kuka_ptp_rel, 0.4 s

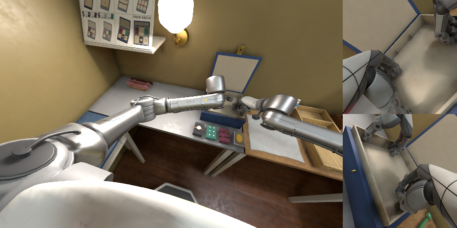R joints 50 66 -69 114 39 -41 37, 660 -243 76, 17 -4 -99, 79 61 11, 0, tips 21 62 125, 25 79 135, 7 62 135, -12 62 133. L joints 58 13 -59 88 22 -86 58, 688 -73 82, 2 10 -99, -97 23 1, 80, tips 11 -3 134, 25 -100 135, 6 -100 135, -12 -99 132. Torso joints 691. Base. Camera 129 18 603, 60 18 -78, 28 -96 0

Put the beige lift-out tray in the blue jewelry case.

R: PTP_REL {A1 -0.70, A2 -0.84, A3 -1.25, A4 -1.47, A5 -1.96, A6 1.59, A7 1.02}
L: PTP_REL {A1 -1.04, A2 -0.27, A3 -0.79, A4 -1.14, A5 -1.01, A6 1.61, A7 0.19}
L: GRIP(84.7)
